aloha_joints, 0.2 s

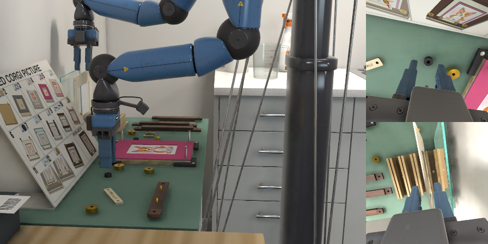R joints 14 27 75 12 -104 -102, 582 -294 210, 1 21 -98, 100 1 1, 25. L joints -3 -6 88 0 -82 3, 391 200 43, 0 0 -100, 0 -100 0, 34. Torso joints 845. Base. Camera 123 1350 418, 7 -97 -23, -100 -7 0
[-0.049, -0.099, 1.541, 0.002, -1.439, 0.049, 0.37, 0.245, 0.467, 1.304, 0.212, -1.807, -1.777, 0.27, 0.845, 0.000, 0.000, 0.000]

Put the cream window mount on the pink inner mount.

[-0.049, -0.099, 1.541, 0.002, -1.439, 0.049, 0.37, 0.245, 0.468, 1.257, 0.208, -1.768, -1.785, 0.27, 0.845, 0.000, 0.000, 0.000]
